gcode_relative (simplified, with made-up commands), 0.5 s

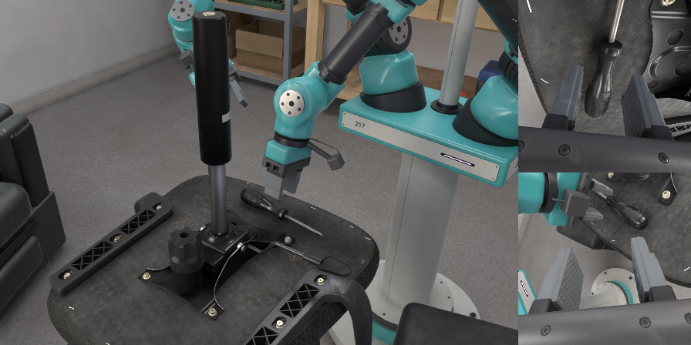R 605 -220 978, 22 79 -57, 69 -54 -48, 49. L 628 -52 855, 22 -3 -97, 97 5 22, 41. Camera 1319 519 1450, -63 -57 -53, -67 74 0

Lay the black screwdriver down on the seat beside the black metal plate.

T2 G91 G1 X-44.2 Y50.4 Z77.1 A0.2 B-6.0 C0.4 S43.5
